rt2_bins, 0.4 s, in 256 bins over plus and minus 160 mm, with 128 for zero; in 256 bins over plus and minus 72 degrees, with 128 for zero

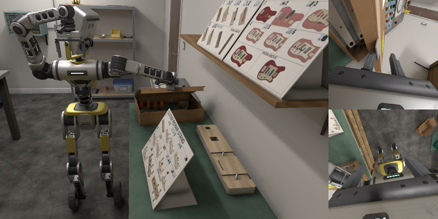R 279 22 512, 0 0 -100, 0 -100 0, 110. L 97 611 279, -76 40 -50, -49 15 86, 36. Base. Camera 1545 322 783, -90 14 -42, 14 99 4

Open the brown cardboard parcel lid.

0 128 128 128 128 128 128 0 81 122 186 129 119 128 172 128 128 128
